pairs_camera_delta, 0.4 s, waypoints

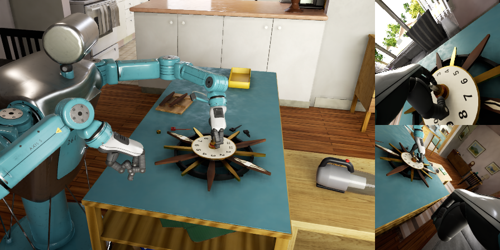R -145 131 806, -1 89 46, 97 -9 21, 0, tips 21 44 80, 17 48 125, 6 43 74. L 100 70 1158, -1 88 47, -13 -47 87, 20, tips 17 -22 106, 17 -71 108, 6 -43 74. Base. Camera 655, 1 -88 -47

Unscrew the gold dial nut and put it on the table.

R: position x=+0 y=+0 z=+0 thumb thumb_x=+1 thumb_y=+1 thumb_z=+1 index index_x=+0 index_y=+0 index_z=+0 middle middle_x=+0 middle_y=+1 middle_z=+1 | L: position x=-1 y=+1 z=-1 rotation rx=-0.5 ry=+20.7 rz=+11.0 grip=-9 thumb thumb_x=+1 thumb_y=-5 thumb_z=+0 index index_x=+0 index_y=+8 index_z=+0 middle middle_x=+0 middle_y=+0 middle_z=+0 | base forward=+0 left=+0 turn_left=+0.0
